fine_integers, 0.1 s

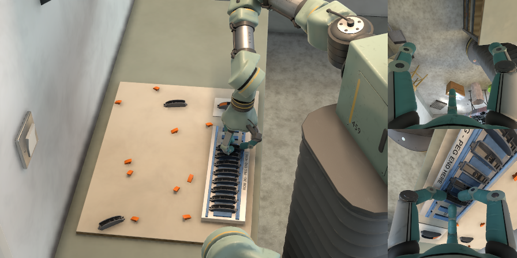R 265 -328 861, 11 3 -99, 92 -39 9, 25, tips 0 -21 132, 18 10 132, -18 10 133. L 522 292 1106, 0 0 -100, 0 -100 0, 142, tips 0 82 147, 71 -41 147, -71 -41 147. Base. Camera 722 750 2113, -21 -67 -71, -95 31 -1
26541,-32814,86054,25883,17136,1619,2523,0,-2085,13244,1758,1021,13221,-1787,1037,13279,52216,29178,110569,31416,0,-30,14210,0,8201,14657,7110,-4105,14653,-7110,-4104,14653,0,0,0

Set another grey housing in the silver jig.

26806,-33266,87156,26400,16400,1629,2613,0,-2079,13244,1798,1044,13236,-1782,1027,13268,52214,29186,110566,31406,-3,-29,14210,0,8202,14656,7110,-4105,14652,-7110,-4105,14652,-17,3,0
